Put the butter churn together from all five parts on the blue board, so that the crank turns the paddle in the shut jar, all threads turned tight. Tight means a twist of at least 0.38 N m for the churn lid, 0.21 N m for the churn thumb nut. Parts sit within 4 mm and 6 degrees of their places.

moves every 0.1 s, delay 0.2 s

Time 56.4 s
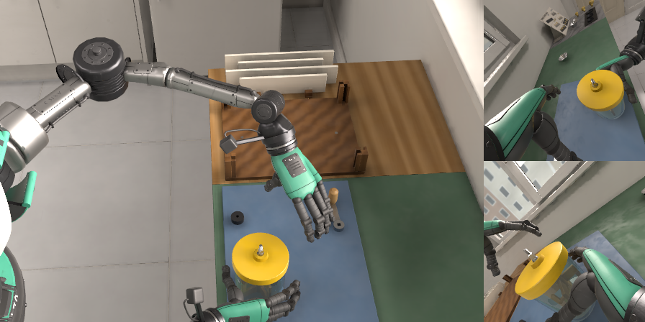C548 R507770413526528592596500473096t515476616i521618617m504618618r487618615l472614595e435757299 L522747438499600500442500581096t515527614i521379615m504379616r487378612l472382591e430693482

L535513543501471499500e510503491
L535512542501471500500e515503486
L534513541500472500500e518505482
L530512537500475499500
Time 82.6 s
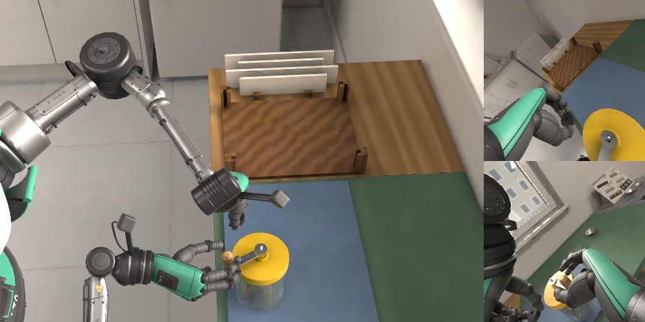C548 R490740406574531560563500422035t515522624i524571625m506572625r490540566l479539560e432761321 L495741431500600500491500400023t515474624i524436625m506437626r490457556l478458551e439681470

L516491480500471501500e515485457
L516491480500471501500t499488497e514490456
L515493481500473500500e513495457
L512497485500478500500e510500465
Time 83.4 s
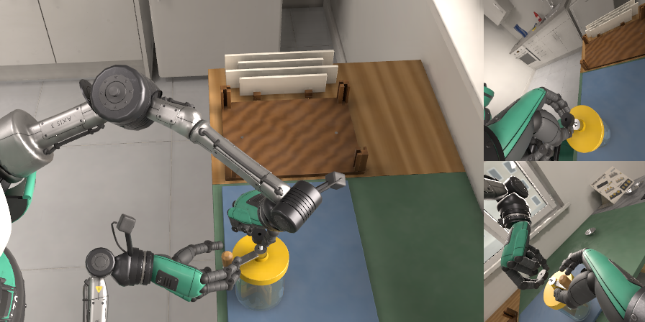C548 R490740406574531560563500422035t515522624i524571625m506572625r490540566l479539560e432761321 L506735417500600500561500421022t514474624i524436625m506437626r490457556l478458551e451673439

hold
hold
hold
L500499500
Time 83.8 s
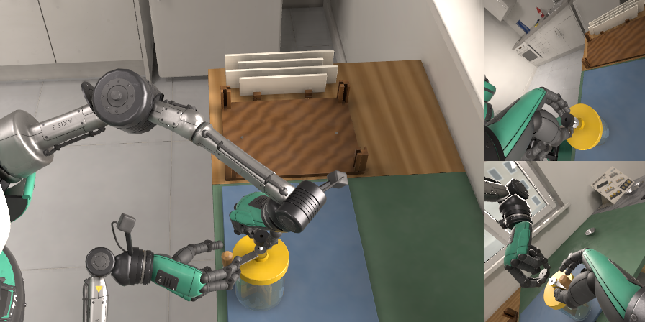C548 R490740406574531560563500422035t515522624i524571625m506572625r490540566l479539560e431761321 L506735416500600500563500422022t514474624i524436625m506437626r490457556l478458551e451673438

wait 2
Lt501488497
R500500500 L500500500
R500501500 L499502500501500500500
R501504501 L499504501501500501500
R502506501 L499506501501500501500
R502507501e502499499 L499505501501500501500
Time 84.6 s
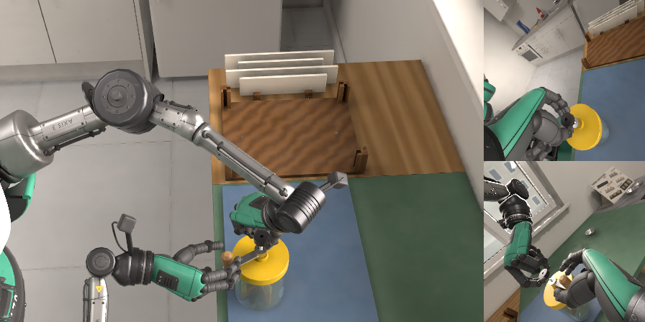C548 R490740406574531560563500422035t515522624i524571625m506572625r490540566l479539560e431761321 L506736416500600500563500422022t514474624i524436625m506437626r490457556l478458551e451673438

R502506501 L499503500
R502505501 L500501500
hold
hold
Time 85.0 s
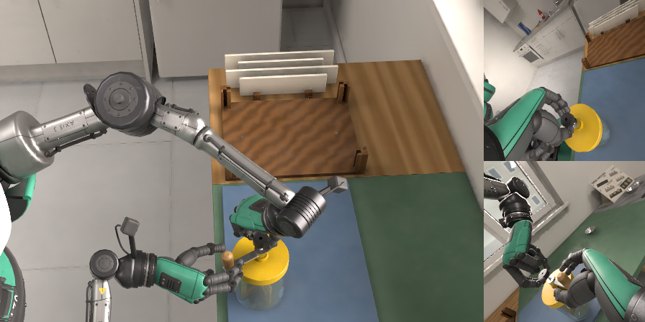C548 R491743406574531560563500422035t515522624i524571625m506572625r490540566l479539560e432761320 L506737417498600501563502422022t514474624i524436625m506437626r490457556l478458551e452674437

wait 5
L499500499501500501500
L500502499502500501500
L500504499
L500505500
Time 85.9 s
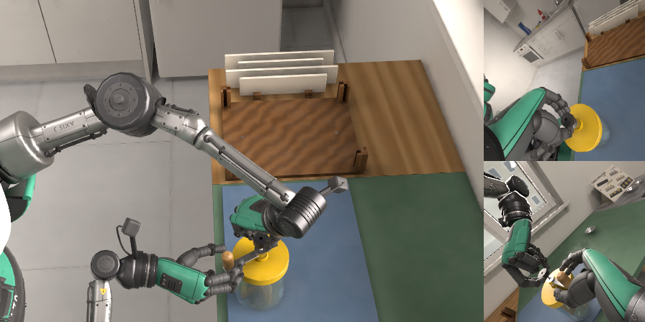C548 R491744406574531560563500423035t515522624i524571625m506572625r490540566l479539560e432761320 L506737417498600502563503422022t514474624i524436625m506437626r490457556l478458551e452675437

L499505500t502488497m500507497
L499505501
L500504500
L500502500
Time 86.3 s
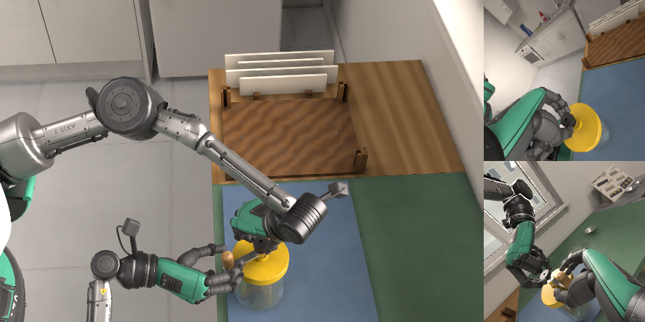C548 R491744406574531560563500422035t515522624i524571625m506572625r490540566l479539560e432761320 L506740417498600503562504422023t514474624i524436625m506437626r490457556l478458551e453676436

hold
hold
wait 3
L500501500500512500500t501482495i499507498m500509496
L500501500500525500500t501480494i499509498m500510496
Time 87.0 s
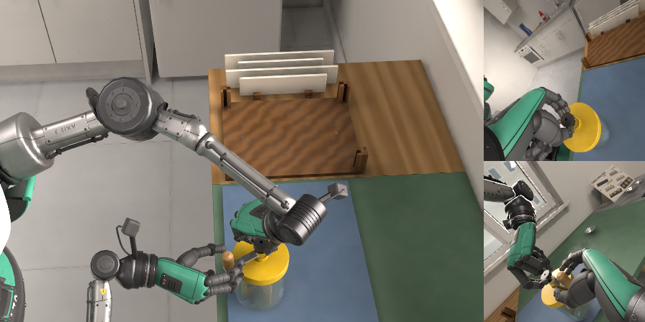C548 R491744406574531560563500423035t515522624i524571625m506572625r490540566l479539560e432761320 L506740416498600503562504422022t515474624i524436625m506437625r490457556l478458551e453676436

L500501501500540499500t501480494e491482514
L500501501500550499500
L500501501500556499500e482477527
L500500500500556499500
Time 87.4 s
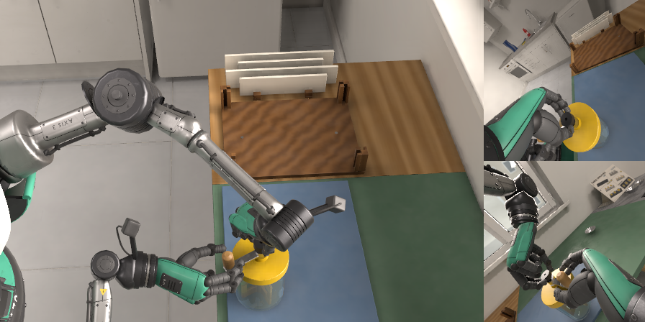C548 R491744406574531560563500423035t515522624i524571625m506572625r490540566l479539560e432761320 L506740417499600504536504407022t515473624i524436625m506437625r490457556l478458551e451672440

L500500501501556499500
L501500501500556499500e474491542
L501500501500556499500e473505550
L501499501500555499500
